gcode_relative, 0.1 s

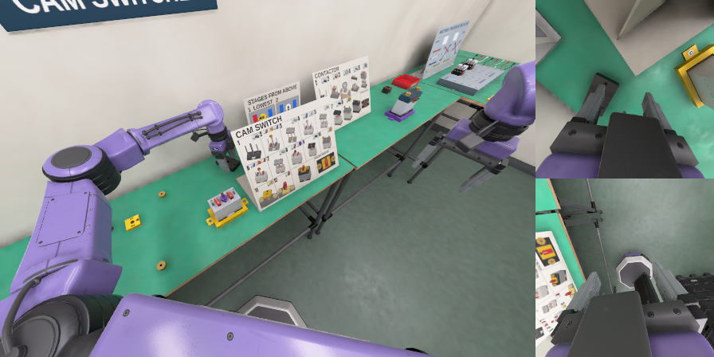R 480 -360 258, 0 0 -100, -64 -76 0, 94. L 603 249 75, -1 -13 -99, -100 5 1, 69. Base. Camera 126 12 590, 63 10 -77, 16 -99 0

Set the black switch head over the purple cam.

T2 G91 G1 X8.7 Y2.7 Z-4.8 A1.5 B0.0 C-3.5 S68.6
